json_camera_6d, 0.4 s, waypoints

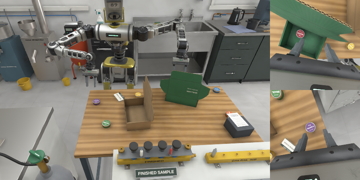R -327 -36 1251, -5 96 28, -99 -7 9, 50. L 321 -114 1230, -5 96 26, -99 -8 11, 65. Base. Camera 883, 1 -80 -61
{"right": {"position": [-0.327, -0.036, 1.251], "rotation": [-0.106, 0.278, -0.955, -0.993, -0.074, 0.089], "gripper": 0.050}, "left": {"position": [0.321, -0.114, 1.230], "rotation": [-0.132, 0.257, -0.958, -0.990, -0.082, 0.114], "gripper": 0.065}, "base": [0.000, 0.000, 0.000]}

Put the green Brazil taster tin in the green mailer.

{"right": {"position": [-0.327, -0.036, 1.251], "rotation": [-0.106, 0.277, -0.955, -0.993, -0.073, 0.089], "gripper": 0.050}, "left": {"position": [0.202, -0.183, 1.174], "rotation": [-0.137, 0.234, -0.962, -0.988, -0.097, 0.117], "gripper": 0.065}, "base": [0.000, 0.000, -0.001]}
